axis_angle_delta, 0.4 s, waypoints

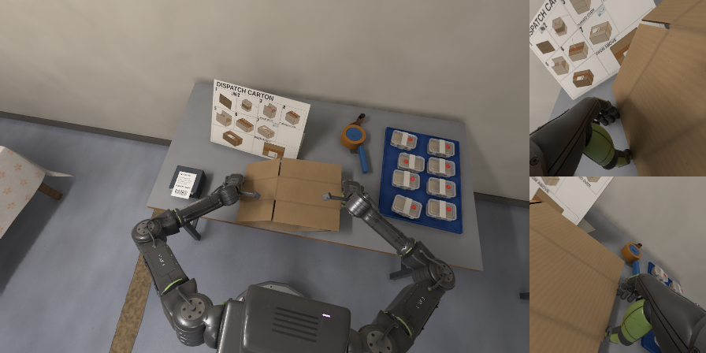R 549 -193 905, 0 -1 -100, 100 -7 0, 59, tips 14 10 124, 20 84 125, 4 84 125, -12 85 122, -27 86 109. L 550 236 814, 0 0 -100, -100 -7 0, 60, tips 15 -10 124, 21 -85 125, 4 -84 125, -12 -85 122, -27 -87 109. Base. Camera 81 44 1977, 43 7 -90, 16 -99 0

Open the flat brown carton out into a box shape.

right position: -0.1 2.1 2.1; rotation: 0.51 0.16 0.85 1.0; gripper: 5.1; thumb: 0.1 0.5 0.0; index: 0.0 -0.4 0.0; middle: 0.0 -0.2 0.0; ring: 0.0 0.1 0.0
left position: -0.2 -0.5 -0.3; rotation: -0.86 0.32 -0.40 2.3; gripper: 6.1; thumb: 0.6 0.1 0.1; index: 0.4 0.2 0.1; middle: 0.0 0.0 0.0; ring: 0.0 0.0 0.0
base: 0.0 0.0 0.0
